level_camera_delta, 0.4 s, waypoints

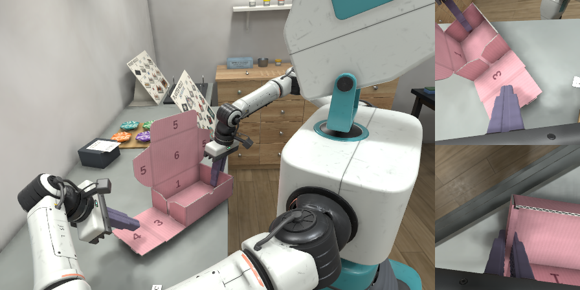R -34 597 828, -21 98 3, -63 -11 -77, 9. L -241 523 547, 38 79 49, 40 34 -85, 0. Base. Camera 625, -2 48 88, 100 4 0

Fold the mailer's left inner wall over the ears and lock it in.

R501503501499500500491 L450533472516526512500 B500500500
